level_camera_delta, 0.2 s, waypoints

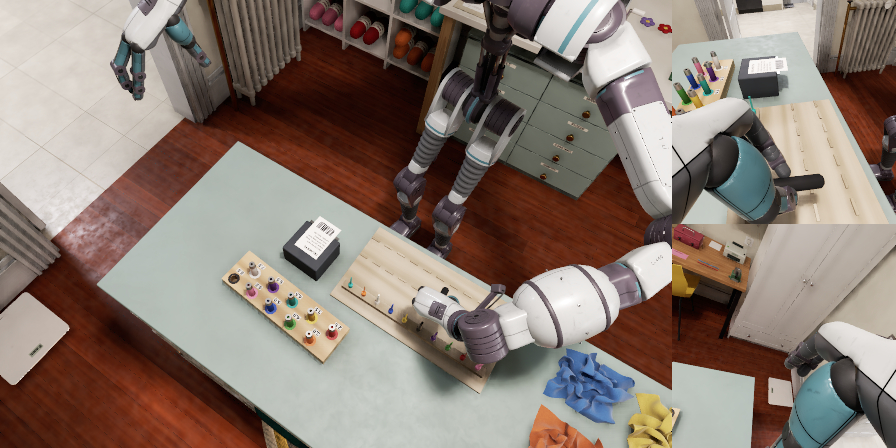R -311 656 691, 1 100 0, -83 1 -56, 119, tips 21 -13 152, 30 130 154, 6 130 155. L 268 1117 400, 29 90 33, 89 -13 -43, 3, tips 21 -41 153, 24 -74 154, 9 -55 83. Base. Camera 1242, 1 87 49, 100 -1 0

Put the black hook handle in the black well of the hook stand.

R499500499500500500500t500500500m500500500 L450480510483490501497t502494499i501507498m500500498 B500500500
